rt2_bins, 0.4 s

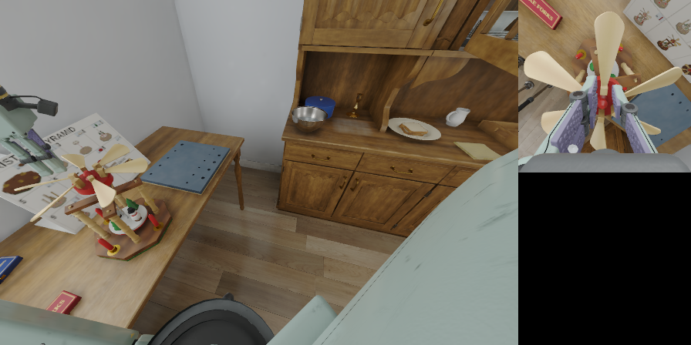R 771 183 327, 2 2 -100, 99 -12 1, 20. Base. Head -35 43. Camera 224 -47 596, 60 -42 -68, -57 -82 0

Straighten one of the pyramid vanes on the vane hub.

0 129 128 124 127 127 128 213 128 128 128 128 128
